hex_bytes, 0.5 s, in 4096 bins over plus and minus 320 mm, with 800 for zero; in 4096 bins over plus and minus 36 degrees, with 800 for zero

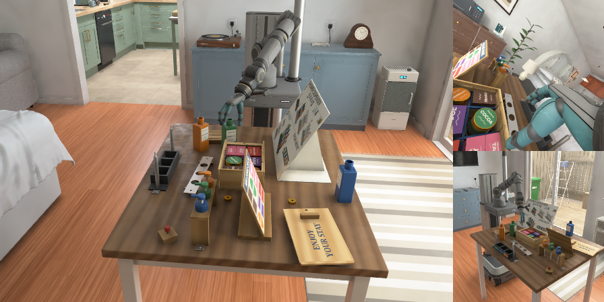R 25 511 1263, -10 94 -33, -72 -29 -63, 74, tips 12 -4 104, 18 83 106, 4 83 105. Base. Camera 692, 1 44 90, 100 -1 0

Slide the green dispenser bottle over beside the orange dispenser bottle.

8027F07EE7F08017FD13C8008008008008008008008008007188C581A
